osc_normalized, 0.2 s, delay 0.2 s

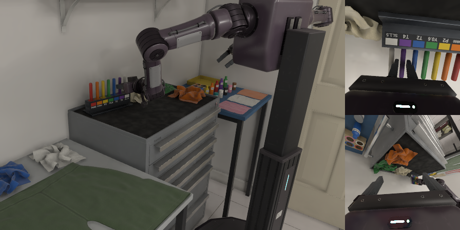R 404 -189 1158, 35 66 -67, -88 47 0, 110. L 580 354 1065, 97 9 -24, -10 100 0, 21. Base. Camera -652 1168 1545, 67 -64 -39, -67 -74 7

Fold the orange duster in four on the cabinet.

[0.000, 0.000, 0.000, 0.000, 0.000, 0.000, -1.00, -0.121, -0.013, 0.041, -0.003, 0.033, 0.000, 0.62, 0.000, 0.000, 0.000]
